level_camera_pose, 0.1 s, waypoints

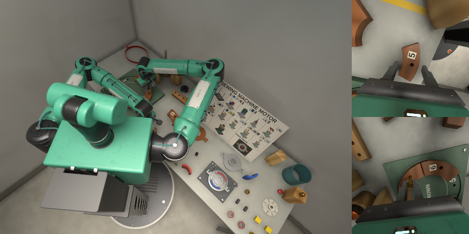R -140 916 692, -1 100 0, -73 0 -68, 16. L -129 969 454, 0 100 0, -64 0 -77, 64. Base. Camera 1015, 4 88 47, 100 -4 0
R465729423499600500427500432016 L468742364500600500436500423064 B500500500

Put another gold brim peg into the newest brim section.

R465731423500600500427500432000 L468745363500600500436500423064
